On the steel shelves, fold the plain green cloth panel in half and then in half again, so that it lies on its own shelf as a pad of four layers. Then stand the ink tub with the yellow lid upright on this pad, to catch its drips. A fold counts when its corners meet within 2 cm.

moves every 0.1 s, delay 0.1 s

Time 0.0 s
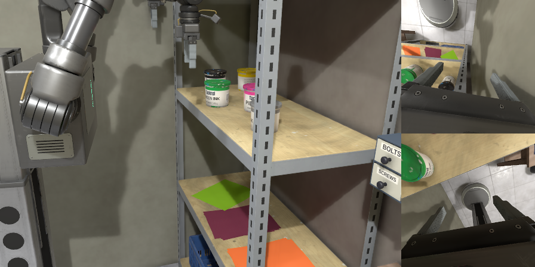C519 R488548558500600500514500401110e439479501 L449525672500600500486500599110e404470614

hold
R499500495 L502504497500501499500
R497500488 L505510492501504498495
R494500479 L509517485502507497500
R492499471 L514524478503510496495
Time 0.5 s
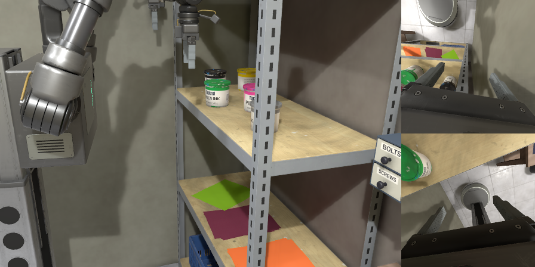C519 R487548555500600500514500401110e438478499 L450528670502600501490499599105e405469612

R491499465 L517530474503512495500
R491499463 L519533472502514495497
R491500464 L518533473502514495500
R490500467 L517532475502513494500
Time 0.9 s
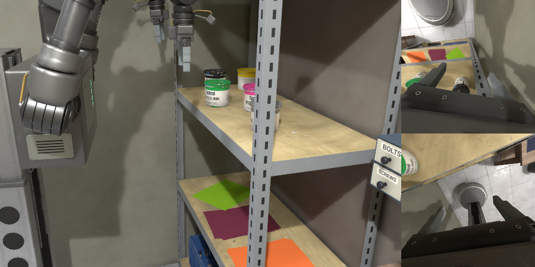C519 R483548540500600500514500401110e434473487 L457541659509600503508496600097e415471598

R492500472e496495473 L514526479501511495500
R493500478e502498477 L510519483501508496500
R496500486e503500485 L506512490500505498500
L503505496500502499497
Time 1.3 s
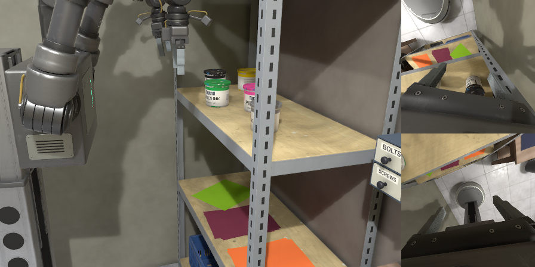C519 R479548529500600500514500401110e432471475 L462551650516599504522493597097e421474589

L501501501500500500497
hold
hold
hold
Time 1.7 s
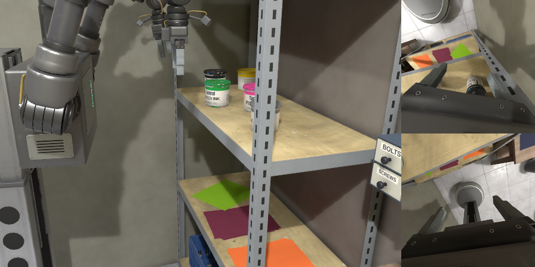C519 R479548529500600500514500401110e433471473 L463552650516599503523493597094e422474588

hold
hold
L499500500
R500502500 L499502500
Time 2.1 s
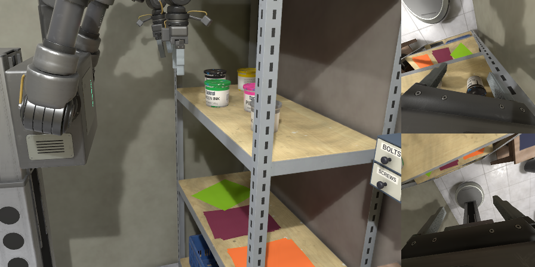C519 R479548529500600500514500401110e433471473 L463552650516599503523493597094e422474588

R500505500e500505500 L500505500e500505500
R500508500e500509500 L500508500e500509500
R500511500e499513500 L500511500e499513500
R500514500e499515500 L500514500e499515500
